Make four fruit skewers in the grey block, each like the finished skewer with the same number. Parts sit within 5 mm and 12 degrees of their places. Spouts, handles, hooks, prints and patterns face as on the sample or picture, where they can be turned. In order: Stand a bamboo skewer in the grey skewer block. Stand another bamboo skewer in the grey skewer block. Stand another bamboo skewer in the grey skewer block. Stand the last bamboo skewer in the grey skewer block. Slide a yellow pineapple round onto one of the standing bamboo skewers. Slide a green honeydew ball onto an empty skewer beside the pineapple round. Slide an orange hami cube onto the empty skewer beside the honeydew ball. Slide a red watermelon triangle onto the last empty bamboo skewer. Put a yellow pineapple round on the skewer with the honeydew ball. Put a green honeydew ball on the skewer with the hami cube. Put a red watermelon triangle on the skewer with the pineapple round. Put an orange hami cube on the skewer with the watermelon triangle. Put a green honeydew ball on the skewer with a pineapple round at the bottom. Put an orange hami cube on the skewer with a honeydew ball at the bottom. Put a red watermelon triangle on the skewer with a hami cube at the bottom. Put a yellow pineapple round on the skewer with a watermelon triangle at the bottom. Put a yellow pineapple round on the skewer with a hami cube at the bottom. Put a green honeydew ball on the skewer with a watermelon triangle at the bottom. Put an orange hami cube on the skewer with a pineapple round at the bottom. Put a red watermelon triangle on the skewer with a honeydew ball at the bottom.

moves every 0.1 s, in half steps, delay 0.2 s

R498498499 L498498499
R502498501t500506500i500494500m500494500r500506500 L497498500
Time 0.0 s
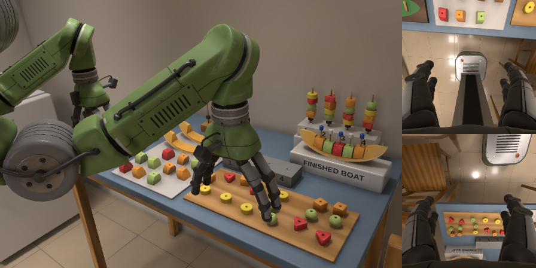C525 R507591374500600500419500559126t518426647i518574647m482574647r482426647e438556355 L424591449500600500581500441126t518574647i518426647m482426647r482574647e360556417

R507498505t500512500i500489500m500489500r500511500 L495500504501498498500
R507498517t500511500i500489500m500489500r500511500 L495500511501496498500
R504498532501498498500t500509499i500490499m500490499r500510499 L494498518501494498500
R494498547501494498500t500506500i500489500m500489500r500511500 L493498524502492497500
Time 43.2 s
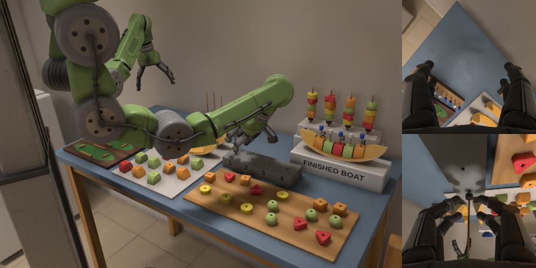C525 R518621491462580547426504433030t518477647i518524646m482523647r482477646e473584429 L441601598508598519599490508126t518574647i518426647m482426647r482574647e411577524

R469472570481528489500
R483474573481528491500
R495474576480528493500
R503480576480528493500
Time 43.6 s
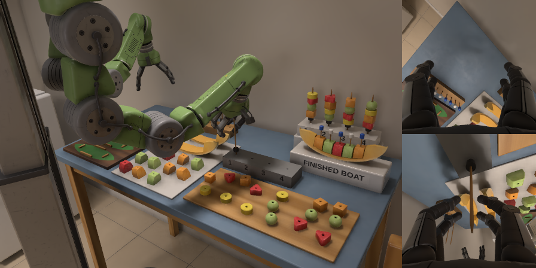C525 R510616505477588541415503447030t518477647i518523646m482523647r482477646e466585434 L441601598508598519599490508126t518574647i518426647m482426647r482574647e411577524

R509490575480528495500
R511504573482526495500
R513514569484522495500
R508528559490516497500
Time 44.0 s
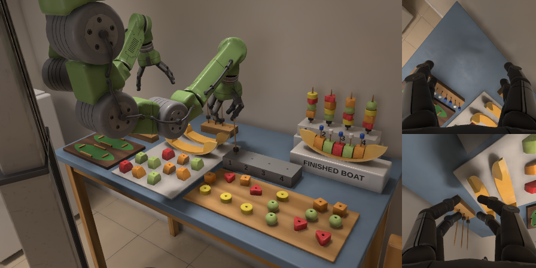C525 R511612522489595530406500466030t518477647i518523646m482523647r482477646e470579448 L441601598508598519599490508126t518574647i518426647m482426647r482574647e411577524

R505538548494508498500
R500536530498504498500
R499526516
R498516506
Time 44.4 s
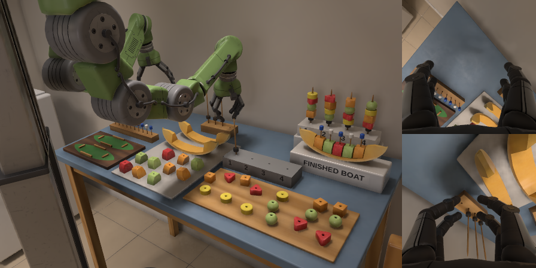C525 R513618536495597522402500478030t518477647i518523646m482523647r482477646e473574461 L441601599508598519599490508126t518574647i518426647m482426647r482574647e411577524

R500506502502500500500
hold
hold
hold
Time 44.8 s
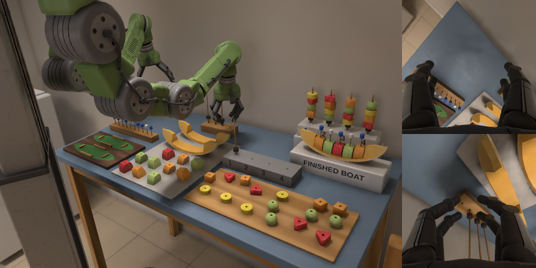C525 R513622539495597522402500479030t518477647i518523646m482523647r482477646e473575462 L441601598508598519599490508126t518574647i518426647m482426647r482574647e411577524

hold
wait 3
R498502500t500501500i500499500m500499500r500501500
R496504506t500502499i500498499m500497499r500502499
R493508514t500502500i500498500m500498500r500502500
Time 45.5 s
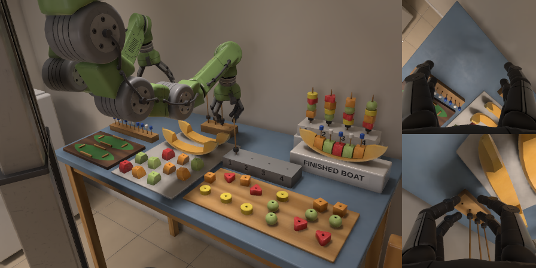C525 R513622539495597522402500479030t518477647i518523646m482523647r482477646e473575462 L441601598508598519599490508126t518574647i518426647m482426647r482574647e411577524

R493514520i500498500m500498500r500502500
R490520525t500501500m500499500
R490522529i500500501r500500501
R492522526i500499500r500500501
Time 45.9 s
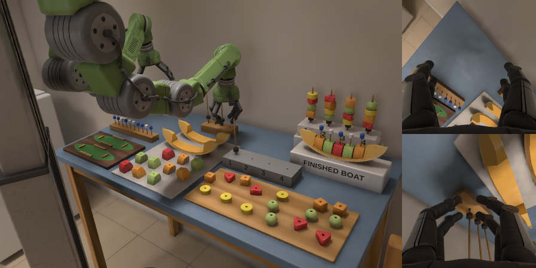C525 R512625543495597522402500479026t518479646i518521646m482520646r482479646e473574464 L441601598508598519599490508126t518574647i518426647m482426647r482574647e411577524

R494518522i500499500
R495510514r500501500
R497504508
R498502502
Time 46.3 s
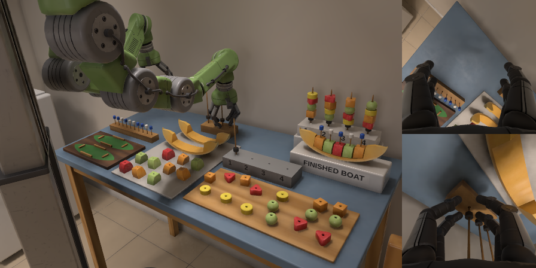C525 R510630549495597522402500478025t518480646i518521647m482520646r482479647e474572469 L441601599508598519599490508126t518574647i518426647m482426647r482574647e411577524

hold
hold
Rt500502500i500497500m500498500r500504499
Rt500504500i500495500m500496500r500506499
hold
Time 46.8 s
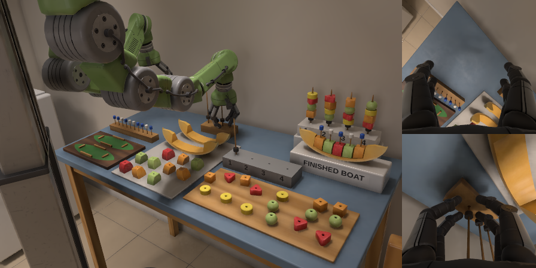C525 R510631550495597522402500479024t518480646i518520646m482520646r482480647e474572470 L441601598508598519599490508126t518574647i518426647m482426647r482574647e411577524

Rt500504500i500496500m500496500r500504500
Rt500501500i500498499m500498500r500502500
hold
hold
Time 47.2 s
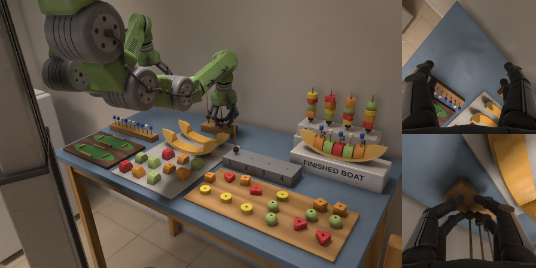C525 R510631550495597522402500479015t518485646i518515646m482517646r482485646e474572469 L441601598508598519599490508126t518574647i518426647m482426647r482574647e411577524

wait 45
R500492498
R500482498
R498466498
R498458496
R505458492
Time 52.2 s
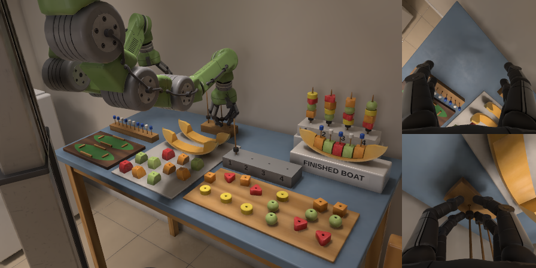C525 R510629550495597522402500479014t518484646i518515646m482517646r482485647e474571470 L441601599508598519599490508126t518574647i518426647m482426647r482574647e411577524

R511462487
R524468478
R537474464
R550480447
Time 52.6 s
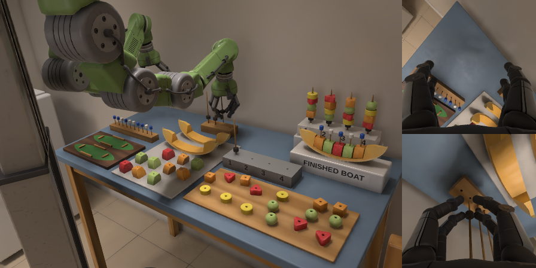C525 R511620549495597522402500479014t518484646i518515646m482517646r482485647e474569469 L441601598508598519599490508126t518574647i518426647m482426647r482574647e411577524

R561484434
R561492424
R558496416
R552498409
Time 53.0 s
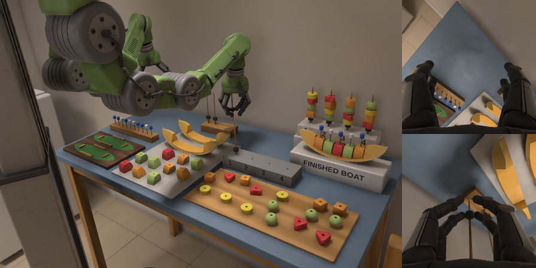C525 R522616539495597523402500479014t518484646i518515646m482517646r482485647e479570464 L441601599508598519599490508126t518574647i518426647m482426647r482574647e411577524

R543500405
R529502402r500501499
R517504399
R505504396
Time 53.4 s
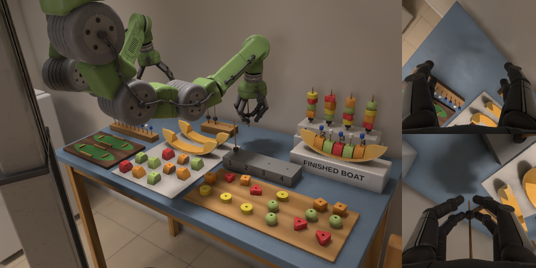C525 R534616519495597523402500479014t518484646i518515646m482517646r482485647e482573453 L441601598508598519599490508126t518574647i518426647m482426647r482574647e411577524

R495506395
R487508401
R480508410
R479508424
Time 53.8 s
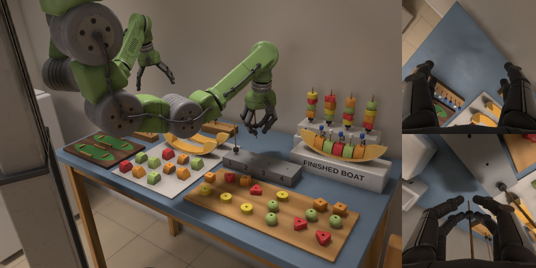C525 R536617497496597523402501479014t518484646i518515646m482517646r482485646e478578440 L441601598508598519599490508126t518574647i518426647m482426647r482574647e411577524

R480510442
R483512463
R487512479
R493506489
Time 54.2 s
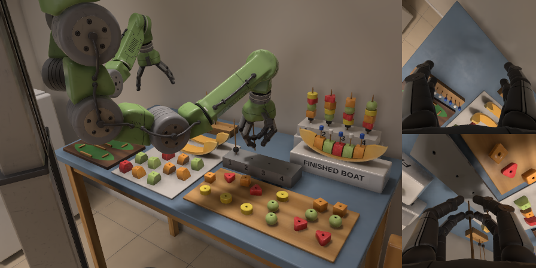C525 R532619481496597523402501479014t518484646i518515646m482517646r482485646e470582431 L441601598508598519599490508126t518574647i518426647m482426647r482574647e411577524

R496504496
hold
hold
R498498500
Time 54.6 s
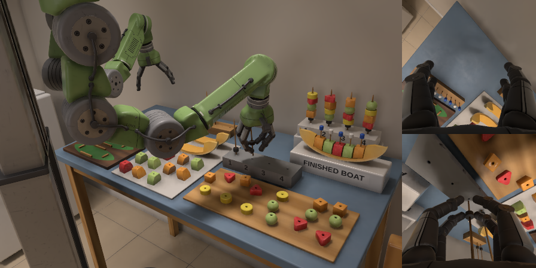C525 R530620478495597522402500479014t518484646i518515646m482517646r482485646e468583429 L441601598508598519599490508126t518574647i518426647m482426647r482574647e411577524

hold
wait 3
R500502500500500506500
R500504500499500510500
R500506500
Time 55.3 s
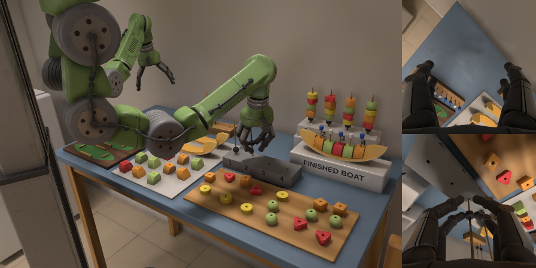C525 R530621478495597522402500479014t518484646i518515646m482517646r482485646e468583429 L441601598508598519599490508126t518574647i518426647m482426647r482574647e411577524

R500508498
R500506498
R498506498
R498506498
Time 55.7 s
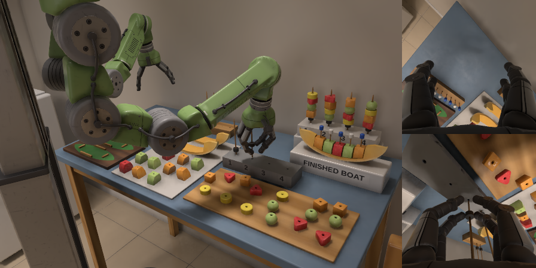C525 R530622478491597522402495479014t518484646i518515646m482517646r482485646e470582430 L441601598508598519599490508126t518574647i518426647m482426647r482574647e411577524

R498506498
hold
hold
hold
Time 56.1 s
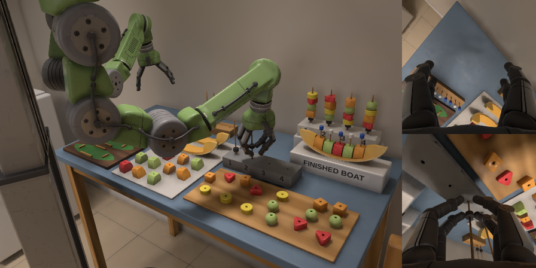C525 R530624478491597522402496479014t518484646i518515646m482517646r482485646e470583430 L441601598508598519599490508126t518574647i518426647m482426647r482574647e411577524

R498508498
R498516498
R498522498
R498522498
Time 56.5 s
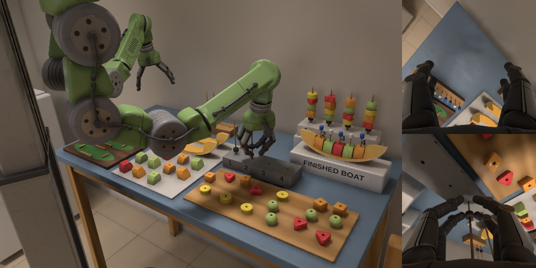C525 R530625478491597522402496479014t518484646i518515646m482517646r482485646e470584430 L441601598508598519599490508126t518574647i518426647m482426647r482574647e411577524

R498518500
R500512498
R500506498
hold
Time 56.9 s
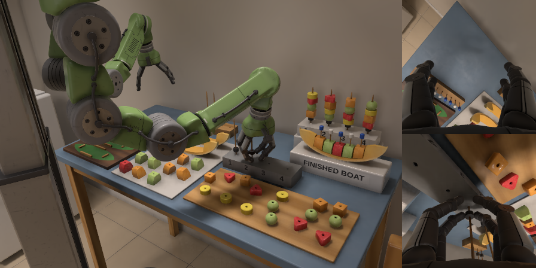C525 R530629478491597522402496479014t518484646i518515646m482517646r482485646e469586430 L441601598508598519599490508126t518574647i518426647m482426647r482574647e411577524

hold
hold
Rt500498500i500502500m500501499r500499500
Rt500495500i500506501m500504500r500495500
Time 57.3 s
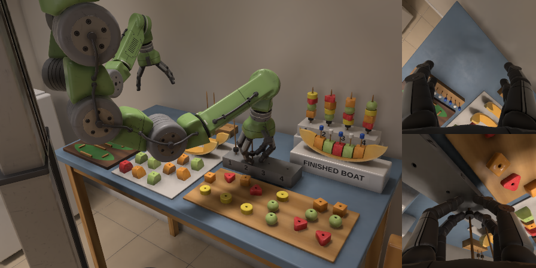C525 R530630478491597522402496479014t518484646i518515646m482517646r482485646e469586430 L441601598508598519599490508126t518574647i518426647m482426647r482574647e411577524

Rt500493500i500508501m500506500r500493500
R498498498
Rt500496501r500496501
hold
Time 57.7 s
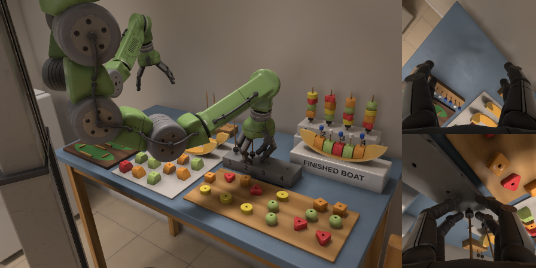C525 R530630478491597522402496479025t518479646i518520646m482521646r482480646e469586430 L441601598508598519599490508126t518574647i518426647m482426647r482574647e411577524

R501494492
R501488484
R504480472t500501500
R507470462
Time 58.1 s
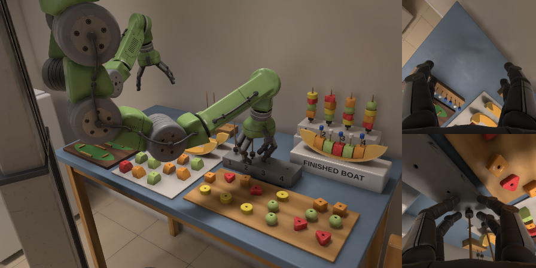C525 R530629477491597522402496478030t518476647i518523647m482522646r482477647e469586429 L441601598508598519599490508126t518574647i518426647m482426647r482574647e411577524

R507462458
R509456459
R506452470
R503448486
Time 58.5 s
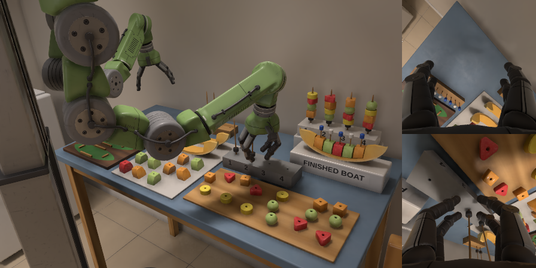C525 R532622469491597522402496479029t518477647i518523647m482523646r482477647e469583427 L441601598508598519599490508126t518574647i518426647m482426647r482574647e411577524

R499444508e510454507 Le500502500
R494440526
R489440547
R483442567500498500500
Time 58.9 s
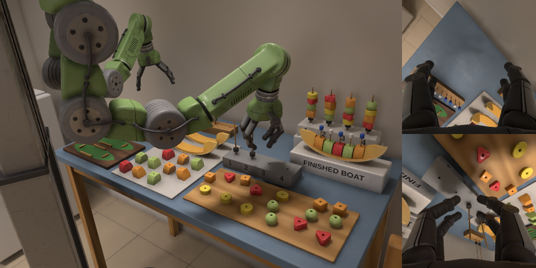C525 R533610469491597522402496479029t518477647i518523647m482523646r482477647e470576427 L441601598508598519599490508126t518574647i518426647m482426647r482574647e411577524

R480446583500496498500
R476456591500496498500
R473468594500496498500
R471482596502496498500
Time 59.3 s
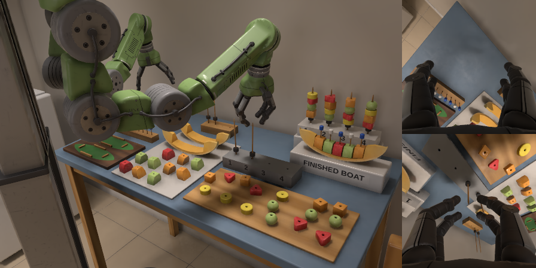C525 R529599484491597521403497477029t518477647i518523647m482523646r482477647e473568433 L441601598508598519599490508126t518574647i518426647m482426647r482574647e411577524

R467498596502496498500
R463510596502496498500
R463524594502496498500
R464534590
